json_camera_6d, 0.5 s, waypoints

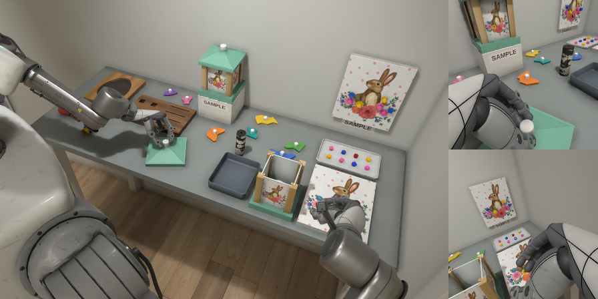R 237 140 836, -34 0 94, 90 -29 33, 30, tips 15 27 134, 25 74 135, 6 74 135, -11 74 131. L -203 -29 1205, 35 85 39, -65 52 -55, 19, tips 15 -31 135, 26 -65 136, 7 -66 135, -11 -44 72. Base. Camera 892, 3 -71 -71
{"right": {"position": [0.237, 0.140, 0.836], "rotation": [-0.273, -0.956, -0.104, 0.898, -0.292, 0.328], "gripper": 0.030, "thumb": [0.015, 0.027, 0.134], "index": [0.025, 0.074, 0.135], "middle": [0.006, 0.074, 0.135], "ring": [-0.011, 0.074, 0.131]}, "left": {"position": [-0.203, -0.029, 1.205], "rotation": [0.669, 0.062, -0.741, -0.654, 0.524, -0.546], "gripper": 0.019, "thumb": [0.015, -0.031, 0.135], "index": [0.026, -0.065, 0.136], "middle": [0.007, -0.066, 0.135], "ring": [-0.011, -0.044, 0.072]}, "base": [0.000, 0.000, 0.000]}

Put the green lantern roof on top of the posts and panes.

{"right": {"position": [0.236, 0.140, 0.836], "rotation": [-0.273, -0.956, -0.104, 0.898, -0.292, 0.328], "gripper": 0.030, "thumb": [0.014, 0.027, 0.134], "index": [0.025, 0.073, 0.135], "middle": [0.006, 0.074, 0.135], "ring": [-0.011, 0.074, 0.131]}, "left": {"position": [-0.202, -0.034, 1.198], "rotation": [0.669, 0.062, -0.741, -0.654, 0.523, -0.547], "gripper": 0.001, "thumb": [0.017, -0.046, 0.131], "index": [0.025, -0.058, 0.134], "middle": [0.007, -0.060, 0.133], "ring": [-0.011, -0.044, 0.067]}, "base": [0.000, 0.000, 0.000]}
